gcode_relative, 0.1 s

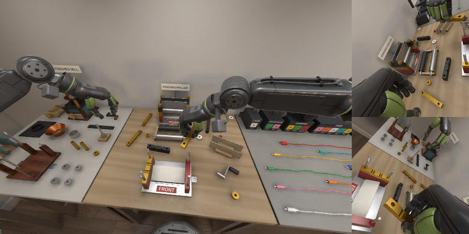R 406 -20 193, 4 -4 -100, 30 95 -3, 13, tips 15 31 124, 21 60 126, 4 58 125, -12 56 122, -28 56 109. L 452 310 233, 0 0 -100, -64 76 0, 29, tips 15 -25 125, 21 -69 126, 5 -69 125, -12 -70 121, -27 -71 110. Base. Camera 106 8 551, 74 6 -67, 8 -100 0

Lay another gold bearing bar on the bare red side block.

T1 G91 G1 X-14.9 Y-0.6 Z-2.3 A0.1 B-0.1 C4.0 S0.4
T2 G91 G1 X0.0 Y0.0 Z0.0 A0.0 B0.0 C0.0 S29.3
